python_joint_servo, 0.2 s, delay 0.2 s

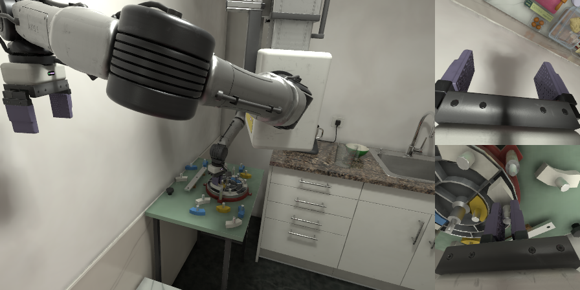R joints -7 64 -56 118 28 -59 105, 185 -340 913, 0 0 -100, 72 70 0, 13. L joints 114 57 -101 95 104 -97 38, 525 358 1427, 0 0 -100, 0 100 0, 94. Torso joints 605. Base. Camera 183 814 1572, 1 -93 -36, -100 -3 6
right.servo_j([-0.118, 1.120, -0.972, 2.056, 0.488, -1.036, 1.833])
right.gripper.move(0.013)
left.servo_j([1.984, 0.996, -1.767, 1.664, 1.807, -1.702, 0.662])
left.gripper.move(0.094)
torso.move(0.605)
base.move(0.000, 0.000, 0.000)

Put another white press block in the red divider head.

right.servo_j([-0.117, 1.066, -0.979, 1.963, 0.476, -0.998, 1.808])
right.gripper.move(0.000)
